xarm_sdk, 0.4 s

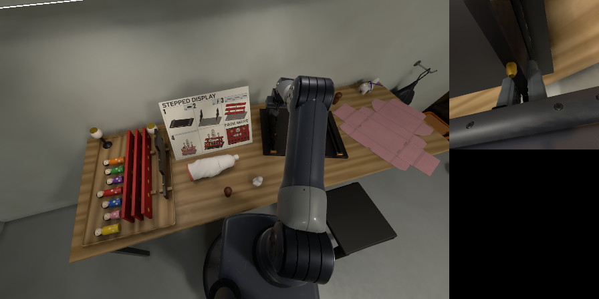R 743 -27 106, 28 2 -96, -6 100 0, 12. Base. Head 6 57. Camera 12 161 825, 54 6 -84, 10 -99 0
arm.set_servo_cartesian([743.3, -26.6, 106.2, -180.0, 16.4, -176.4])
arm.set_gripper_position(90)
base.move(0.0, 0.0, 0.0)
head.move(6.0, 57.0)

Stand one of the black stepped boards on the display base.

arm.set_servo_cartesian([747.0, -25.8, 96.3, -179.7, 16.6, -176.3])
arm.set_gripper_position(3)
base.move(-0.1, -0.2, 0.0)
